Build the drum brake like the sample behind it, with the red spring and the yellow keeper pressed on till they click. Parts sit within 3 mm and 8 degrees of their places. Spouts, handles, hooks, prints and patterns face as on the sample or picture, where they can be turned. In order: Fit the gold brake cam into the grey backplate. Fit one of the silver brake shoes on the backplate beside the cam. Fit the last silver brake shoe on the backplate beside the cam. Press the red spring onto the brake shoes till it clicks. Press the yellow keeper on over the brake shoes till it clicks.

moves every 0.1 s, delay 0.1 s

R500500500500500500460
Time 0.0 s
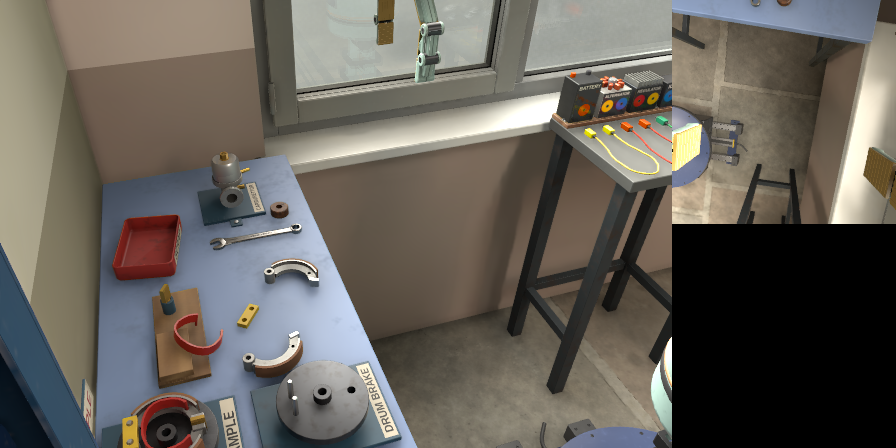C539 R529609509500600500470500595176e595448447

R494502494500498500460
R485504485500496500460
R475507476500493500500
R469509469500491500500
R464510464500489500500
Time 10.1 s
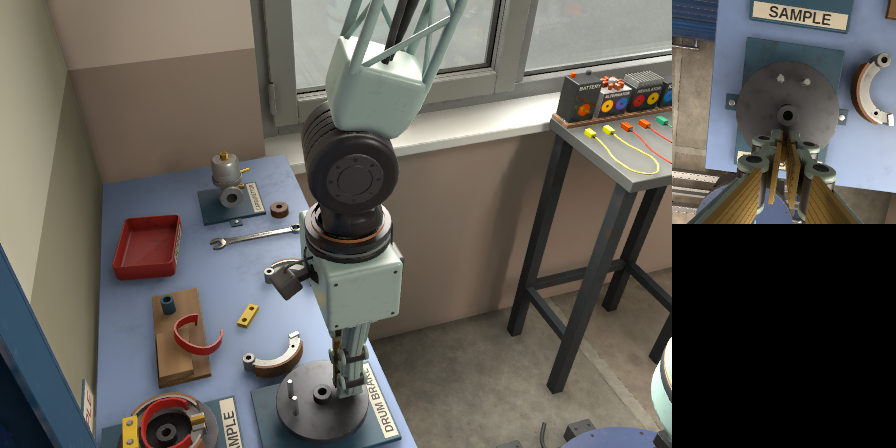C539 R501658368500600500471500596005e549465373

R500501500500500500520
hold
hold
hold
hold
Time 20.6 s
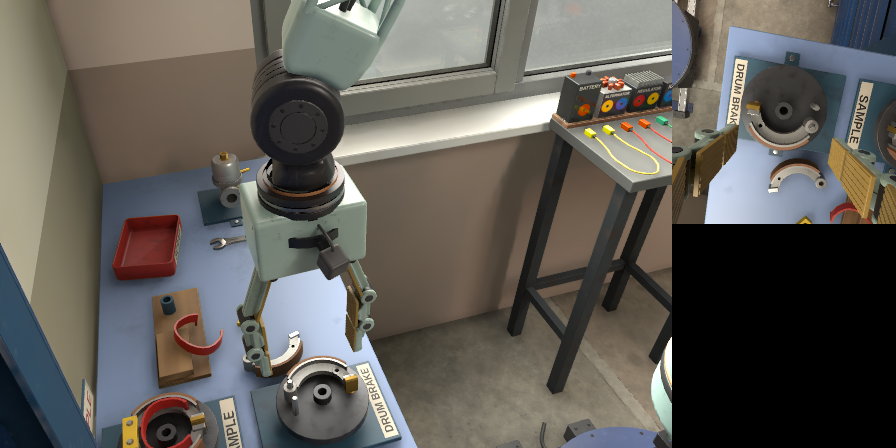C539 R486644376500600500407500463114e551462381

R470514534500485500500
R478522525500489500500
R489527514501494501500
R496529505
R500522500
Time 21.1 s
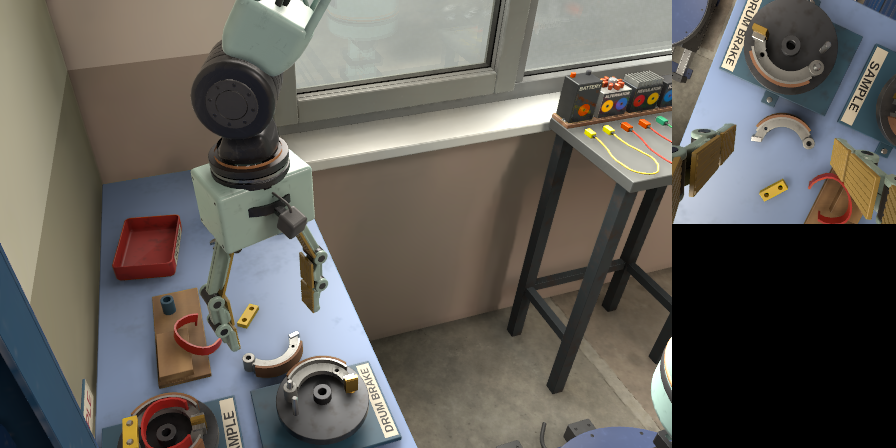C539 R475654389502600499417501445113e540473388

R501513500
R500506500
hold
hold
hold
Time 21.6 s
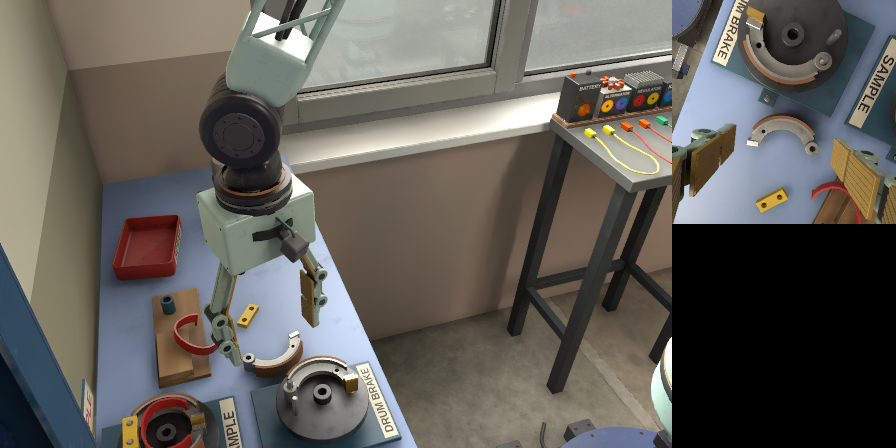C539 R475659389501600500417501445113e538475388

R500507500500500501500
R500515500
R500519500
R500517500
R500513500
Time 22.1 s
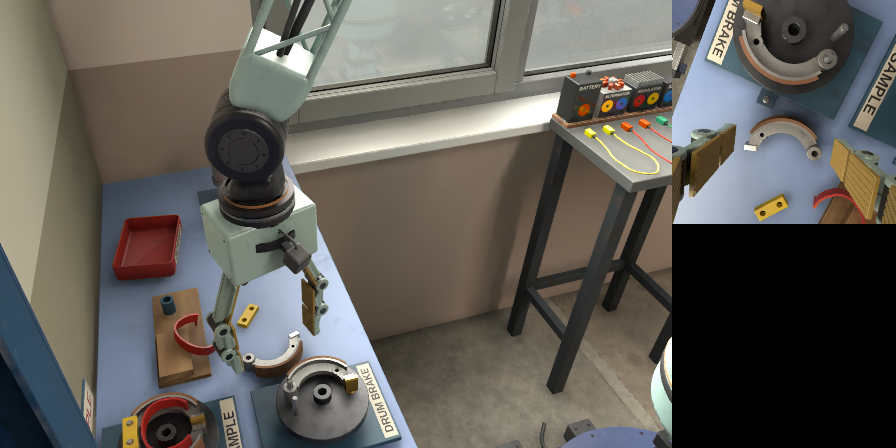C539 R475665389500600500417500445113e535479388

R500510500
R500506500
hold
hold
R500499500500500501471
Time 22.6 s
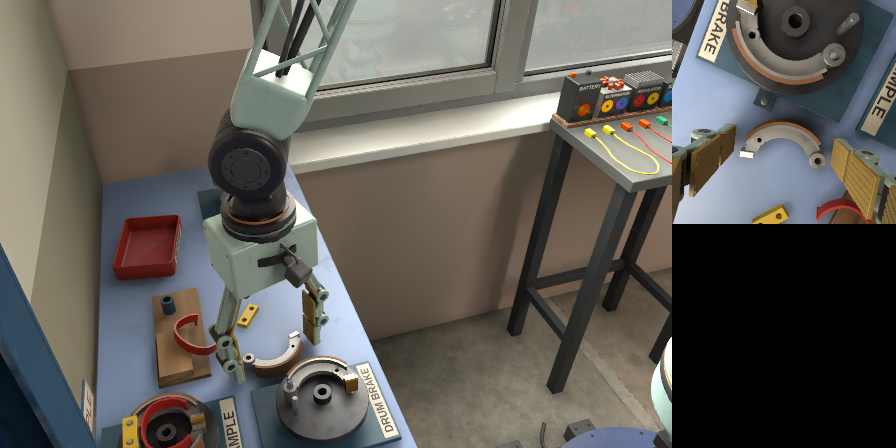C539 R475668389500600500417500445113e533481388

hold
hold
hold
hold
hold
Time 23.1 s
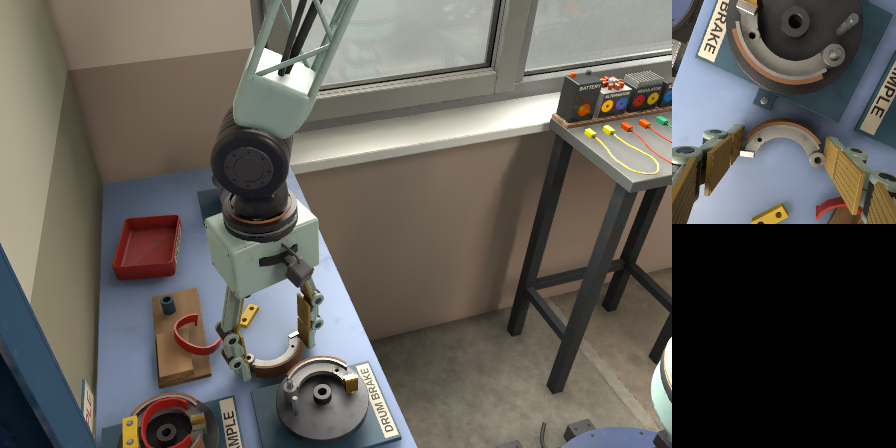C539 R475668389499600500417499445094e533481388

hold
hold
R500489500
R500475500
R501460499
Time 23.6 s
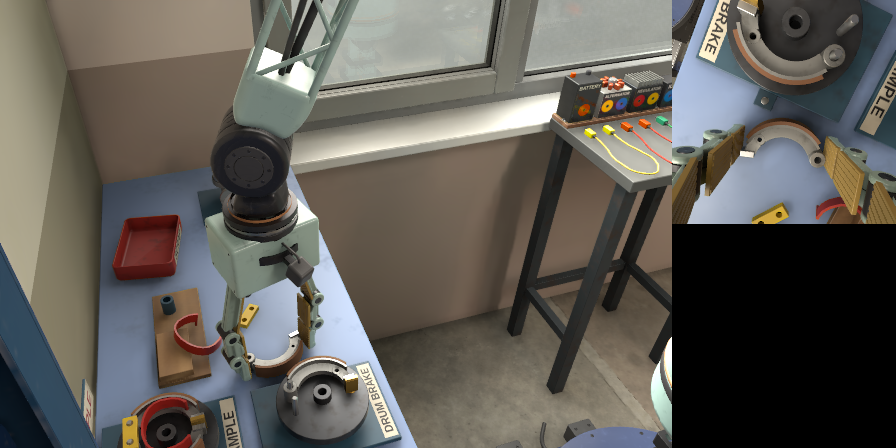C539 R475663389499600500417499445094e536477388

R502454496500501499500
R511457485500505499500
R519466472500508499500
R526481461500511500500
R529492457500512499500
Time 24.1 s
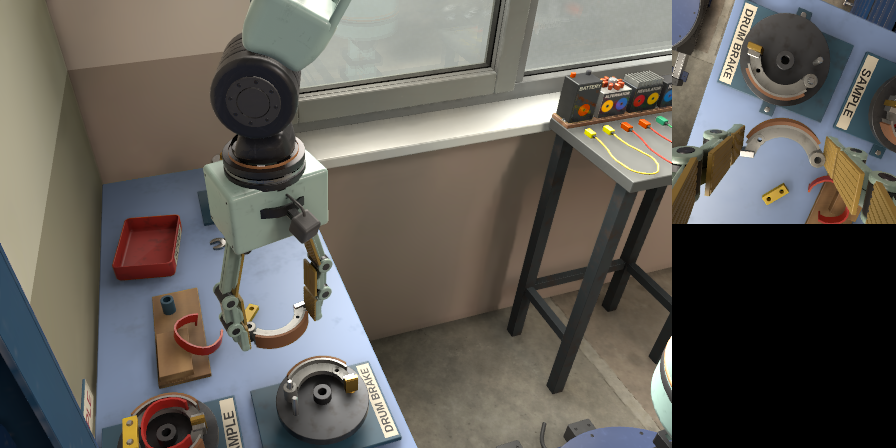C539 R482644378498600501411498455094e551463381

R529499456499512499500
R527501459499511499500
R521504470499508499500
R513508482499505499500
R505509492498503498500
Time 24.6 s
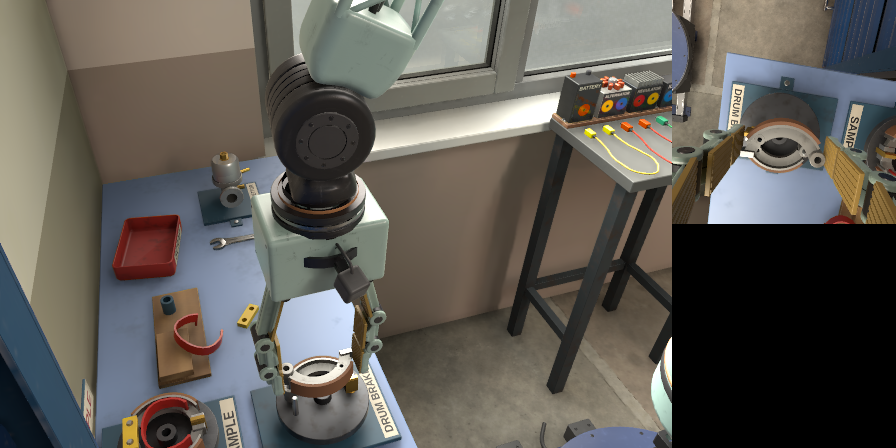C539 R494645361497600502405498470094e556459369

R501508497
R499505500
hold
hold
hold
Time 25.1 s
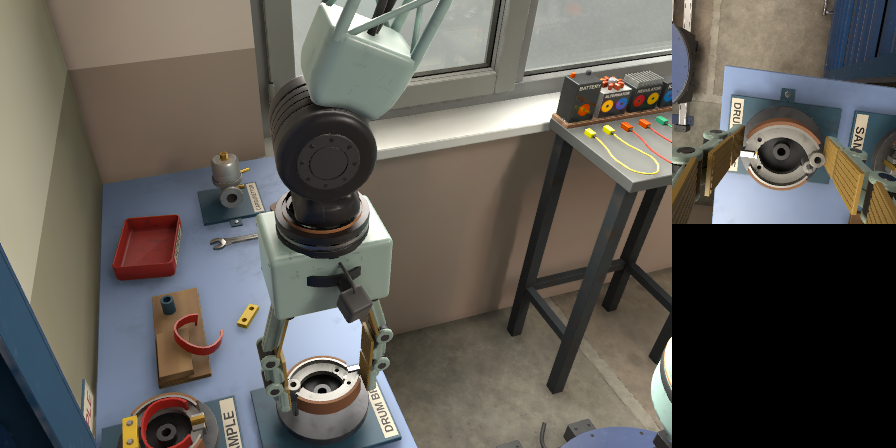C539 R495648360499600500404499472094e554461369

R500501500
R500503500
R500505501
R500505501
R500505500
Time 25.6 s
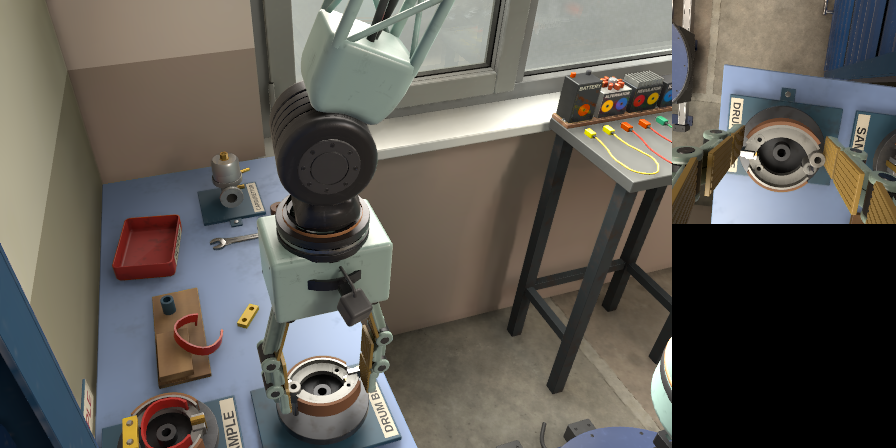C539 R494650360499600500404499472094e553462369

R500505500
R500505500
R500505500
R500505500500499500500
R500506500
